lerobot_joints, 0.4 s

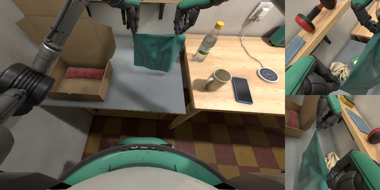R joints 72 52 -52 103 82 -69 -7, 548 -146 277, 5 5 -100, 64 76 7, 0, tips 15 43 121, 18 55 126, 5 41 122, -13 47 121, -28 49 109. L joints 63 23 -41 103 40 -88 25, 564 35 276, 7 -3 -100, -90 43 -7, 0, tips 13 -43 125, 23 -47 125, 5 -51 126, -13 -47 122, -28 -49 110. Torso joints 232. Base. Head 0 55. Camera 129 0 542, 45 0 -89, 0 -100 0
{"right_j1.pos": 71.9, "right_j2.pos": 52.0, "right_j3.pos": -51.6, "right_j4.pos": 102.6, "right_j5.pos": 82.4, "right_j6.pos": -69.0, "right_j7.pos": -6.8, "right_grip.pos": 0, "right_thumb_x.pos": 15.3, "right_thumb_y.pos": 42.6, "right_thumb_z.pos": 121.4, "right_index_x.pos": 18.4, "right_index_y.pos": 55.1, "right_index_z.pos": 125.7, "right_middle_x.pos": 4.5, "right_middle_y.pos": 40.5, "right_middle_z.pos": 122.4, "right_ring_x.pos": -12.8, "right_ring_y.pos": 47.2, "right_ring_z.pos": 121.2, "right_little_x.pos": -27.5, "right_little_y.pos": 48.9, "right_little_z.pos": 109.2, "left_j1.pos": 62.6, "left_j2.pos": 22.8, "left_j3.pos": -41.4, "left_j4.pos": 103.4, "left_j5.pos": 39.8, "left_j6.pos": -88.3, "left_j7.pos": 24.5, "left_grip.pos": 0, "left_thumb_x.pos": 13.3, "left_thumb_y.pos": -43.5, "left_thumb_z.pos": 124.9, "left_index_x.pos": 22.9, "left_index_y.pos": -47.3, "left_index_z.pos": 124.7, "left_middle_x.pos": 4.7, "left_middle_y.pos": -51.0, "left_middle_z.pos": 126.0, "left_ring_x.pos": -12.6, "left_ring_y.pos": -47.3, "left_ring_z.pos": 122.0, "left_little_x.pos": -27.8, "left_little_y.pos": -48.9, "left_little_z.pos": 109.6, "t1.pos": 231.9, "forward.pos": 0.0, "left.pos": 0.0, "turn_left.pos": 0.0, "pan.pos": 0.1, "tilt.pos": 55.0}

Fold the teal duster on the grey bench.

{"right_j1.pos": 71.9, "right_j2.pos": 52.0, "right_j3.pos": -51.6, "right_j4.pos": 102.6, "right_j5.pos": 82.4, "right_j6.pos": -69.0, "right_j7.pos": -6.8, "right_grip.pos": 0, "right_thumb_x.pos": 18.3, "right_thumb_y.pos": 61.0, "right_thumb_z.pos": 112.6, "right_index_x.pos": 19.4, "right_index_y.pos": 38.0, "right_index_z.pos": 118.7, "right_middle_x.pos": 4.6, "right_middle_y.pos": 39.8, "right_middle_z.pos": 121.3, "right_ring_x.pos": -12.8, "right_ring_y.pos": 47.1, "right_ring_z.pos": 121.2, "right_little_x.pos": -27.5, "right_little_y.pos": 48.9, "right_little_z.pos": 109.2, "left_j1.pos": 62.6, "left_j2.pos": 22.8, "left_j3.pos": -41.4, "left_j4.pos": 103.4, "left_j5.pos": 39.7, "left_j6.pos": -88.3, "left_j7.pos": 24.5, "left_grip.pos": 0, "left_thumb_x.pos": 18.5, "left_thumb_y.pos": -73.5, "left_thumb_z.pos": 110.8, "left_index_x.pos": 19.3, "left_index_y.pos": -33.3, "left_index_z.pos": 117.8, "left_middle_x.pos": 4.9, "left_middle_y.pos": -41.9, "left_middle_z.pos": 121.2, "left_ring_x.pos": -12.6, "left_ring_y.pos": -47.8, "left_ring_z.pos": 121.9, "left_little_x.pos": -27.8, "left_little_y.pos": -48.9, "left_little_z.pos": 109.6, "t1.pos": 231.8, "forward.pos": 0.0, "left.pos": 0.0, "turn_left.pos": 0.0, "pan.pos": 0.1, "tilt.pos": 54.9}
